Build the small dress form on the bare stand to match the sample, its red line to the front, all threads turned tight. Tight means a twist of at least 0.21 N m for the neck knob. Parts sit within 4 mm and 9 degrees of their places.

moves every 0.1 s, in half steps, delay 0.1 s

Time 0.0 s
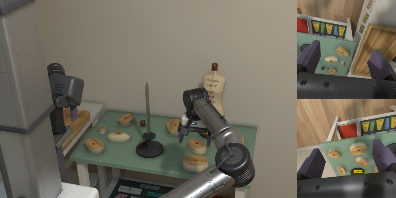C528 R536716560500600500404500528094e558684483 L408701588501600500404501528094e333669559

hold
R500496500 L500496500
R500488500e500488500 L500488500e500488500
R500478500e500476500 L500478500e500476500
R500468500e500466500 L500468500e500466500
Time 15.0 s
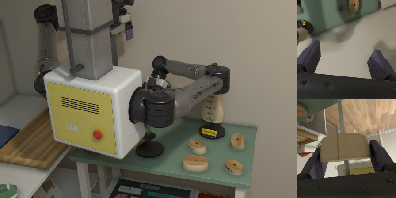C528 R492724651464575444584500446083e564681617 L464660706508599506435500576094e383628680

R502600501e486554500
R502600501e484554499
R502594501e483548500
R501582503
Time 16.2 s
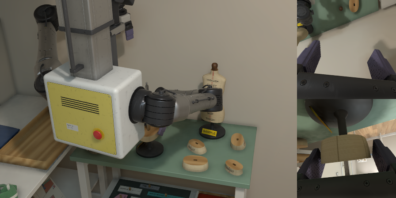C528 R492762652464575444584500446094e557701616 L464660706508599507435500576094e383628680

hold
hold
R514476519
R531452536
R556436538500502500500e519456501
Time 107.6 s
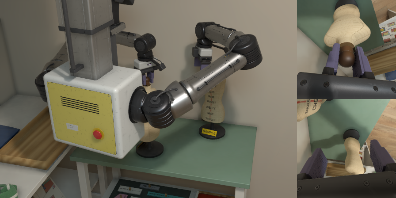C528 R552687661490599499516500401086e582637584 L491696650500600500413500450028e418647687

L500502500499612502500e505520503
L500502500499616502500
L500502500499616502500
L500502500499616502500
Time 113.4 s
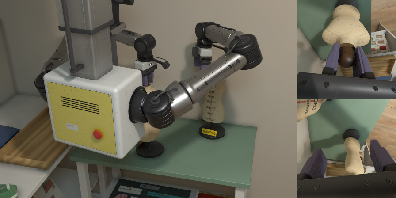C528 R552687661490599499516500401086e582637584 L491696650500600500437500422028e417638684

L500500500500508500494
L500500500500548500500
L500500500500592500500
L500500500499612502500e502524508
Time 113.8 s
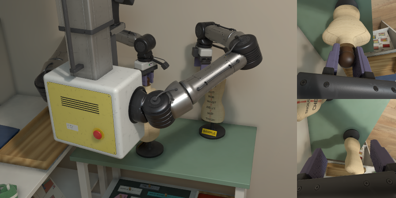C528 R552687661490599499516500401086e582637584 L491696650500600500426500433028e417639684

L500500500499616502500
L500500500499618502500
L500500500499616502500
L498500499499616502500e501520506
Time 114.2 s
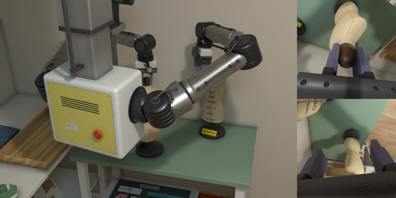C528 R552687661490599499516500401086e582637584 L491696650500600500401500512028e418645686

L498500499499616502500
L498500499499616502500
L498500499499618502500
L498500499500616500500e502518504
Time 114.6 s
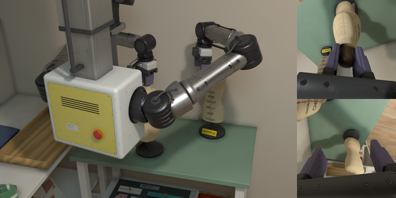C528 R552687661490599499516500401086e582637584 L491696650500600500446500584028e418650687

L498500499500616500500
L497500501499618502500
L497500501499618502500
L499500502500616500500e502512501
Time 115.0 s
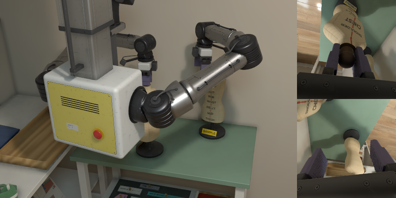C528 R552687660490599499516500401086e582637584 L491696650500600500530500595028e419655688

L499500502499616502500
L499500502499616502500
L499500502500616500500
L499500502500616500500
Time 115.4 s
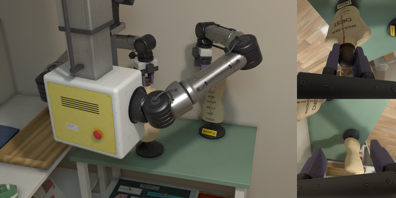C528 R552687660490599499516500401086e582637584 L491696650500600500593500538028e419659689

L499500502500616500500e502514501
L499500502499616502500
L499500502499616502500
L499500502500616500500
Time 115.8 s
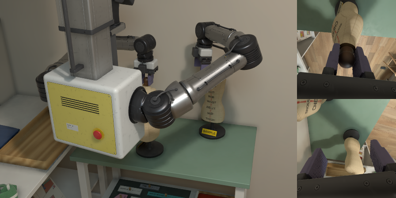C528 R552687660490599499516500401086e582637584 L491696650500600500588500453028e420663689

L500500500500618500500e506510499
L500500500500618500500
L500500500500608500511
L500500500500568500500
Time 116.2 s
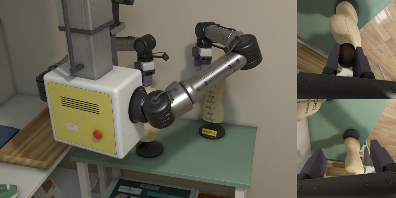C528 R552687661490599499516500401086e582637584 L491696650500600500520500402028e421666689

L500500500500524500500
L500500500500504500500
hold
hold
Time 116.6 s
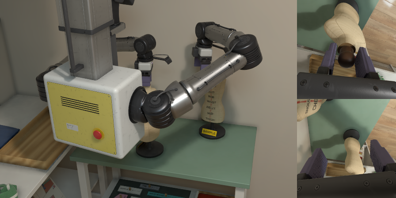C528 R552687661490599499516500401086e582637584 L491696650500600500490500401039e421667689

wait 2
L500500500500450500500e494464498
L500500500500400500500e492450497
L499498502500382500500
L500500500500382500500e497478498
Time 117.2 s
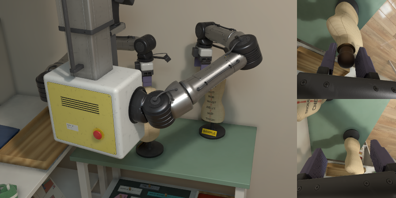C528 R552687661490599499516500401086e582637584 L491697650500600500526500403039e420661689

L500500500500382500500
L499498502501382498500
L500500500501382498500
L500500500500382500500e498476496
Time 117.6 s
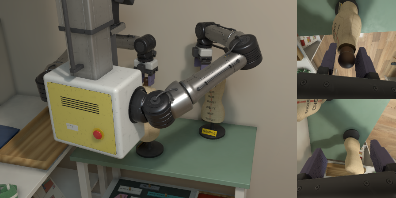C528 R552687661490599499516500401086e582637584 L491696650500600500591500459039e419657689

L500500500500382500500
L500498500500380500500
L500500500500380500500e498478496
L500500500500382500500e499488497
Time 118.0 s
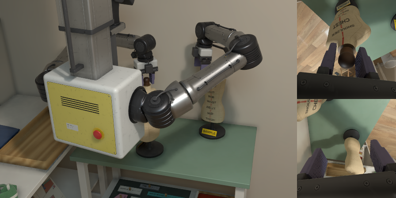C528 R552687661490599499516500401086e582637584 L491696650500600500589500546039e418653688

L500500500500382500500
L500500500500382500500
L500500500500382500500
L500500500500382500500
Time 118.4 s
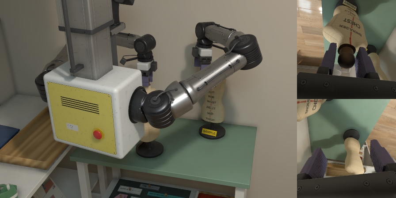C528 R552687660490599499516500401086e582637584 L491696650500600500520500598039e418650687

L500500500500382500500e498470492
L500500500502382501500
L500498500502382501500
L500498500501382498500
